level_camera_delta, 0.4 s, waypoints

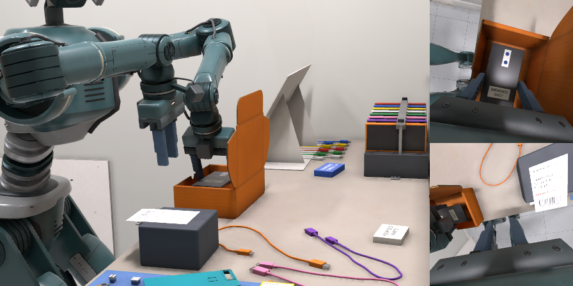R -101 271 1294, 6 99 15, -36 16 -92, 35. L -8 366 1498, 13 93 35, 94 0 -35, 71. Base. Camera 432, -1 19 98, 100 3 0

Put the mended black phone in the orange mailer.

R500500500 L505549499499500500490 B500500500
